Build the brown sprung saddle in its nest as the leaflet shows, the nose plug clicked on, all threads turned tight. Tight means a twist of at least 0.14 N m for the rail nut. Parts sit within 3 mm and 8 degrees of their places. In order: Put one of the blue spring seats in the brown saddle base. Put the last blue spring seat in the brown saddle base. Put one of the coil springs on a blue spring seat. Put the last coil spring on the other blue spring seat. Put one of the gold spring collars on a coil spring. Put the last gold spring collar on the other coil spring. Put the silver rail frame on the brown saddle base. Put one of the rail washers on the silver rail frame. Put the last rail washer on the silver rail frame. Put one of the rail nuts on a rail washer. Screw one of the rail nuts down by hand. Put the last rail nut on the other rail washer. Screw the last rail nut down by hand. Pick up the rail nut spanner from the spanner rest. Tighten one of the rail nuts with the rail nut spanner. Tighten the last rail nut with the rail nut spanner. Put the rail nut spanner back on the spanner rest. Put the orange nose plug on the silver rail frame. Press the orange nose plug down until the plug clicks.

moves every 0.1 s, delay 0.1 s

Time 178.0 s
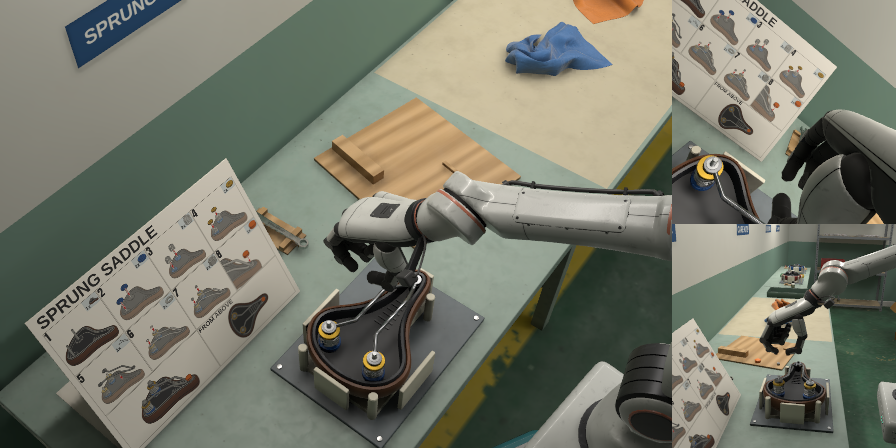C551 R514775451495600503419494558007t524546655i525587657m509561605r486557594l470556584e636686387

R533509542
R532510541
R532510541
R532510541
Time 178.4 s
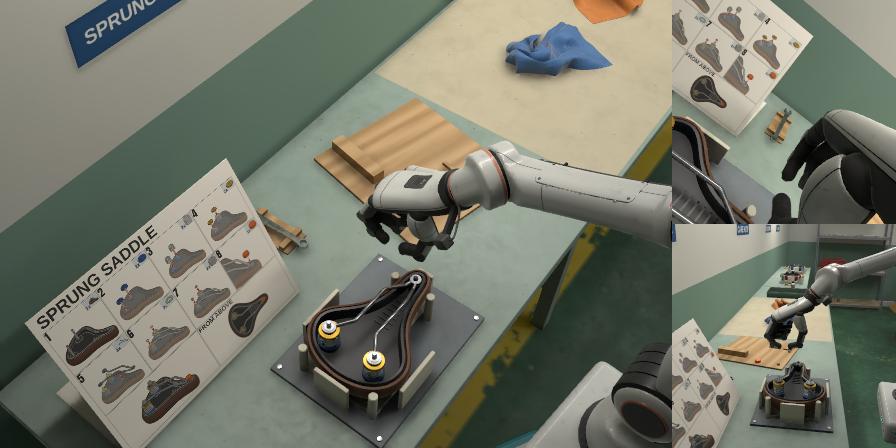C551 R531779472495600502419495558007t524546655i525587657m509561605r486557594l470556584e632686384

R532509542
R532509542500499499500
R532509542
R532510541
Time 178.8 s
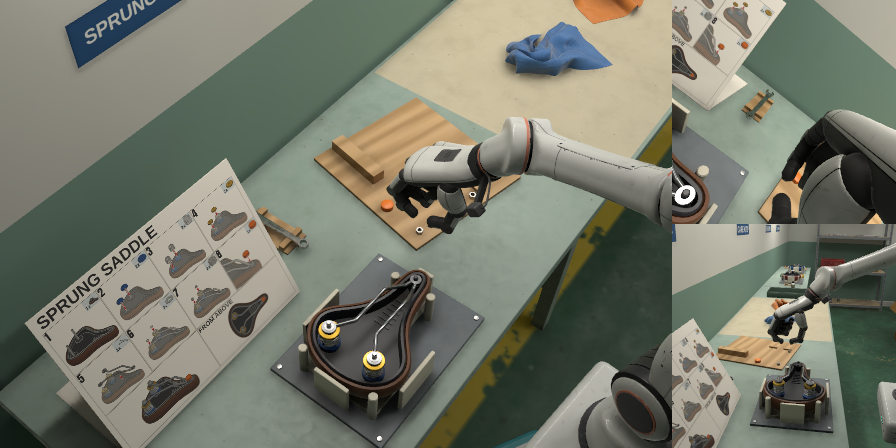C551 R545784490496600502418495557007t524546655i525587657m509561605r486557594l470556584e626685390

R532510541
R533510542501500499500
R533509542
R531509541
